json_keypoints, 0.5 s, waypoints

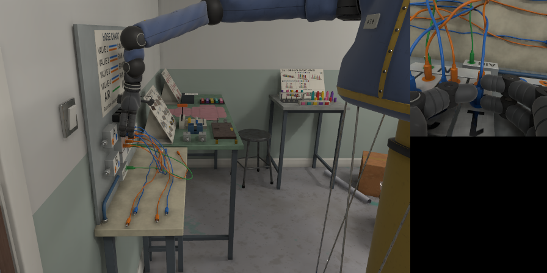R 886 -424 222, 14 -10 -99, 16 98 -7, 3, tips 0 -13 159, 15 12 160, -15 13 161. Base. Camera 870 773 606, -22 -92 -32, -97 23 1
{"arm": {"points": [868.8, -412.6, 340.0, 883.7, -435.8, 222.7, 887.5, -413.0, 220.9], "thumb": [0.0, -13.2, 159.0], "index": [15.2, 11.7, 160.4], "middle": [-15.2, 13.5, 161.4]}, "base": [0.0, 0.0, 0.000]}

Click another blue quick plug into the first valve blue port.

{"arm": {"points": [868.6, -412.5, 340.7, 884.4, -434.0, 223.3, 887.7, -414.4, 221.8], "thumb": [0.0, 4.6, 146.9], "index": [15.2, -2.5, 151.3], "middle": [-15.2, -3.8, 151.3]}, "base": [0.1, 0.0, 0.000]}
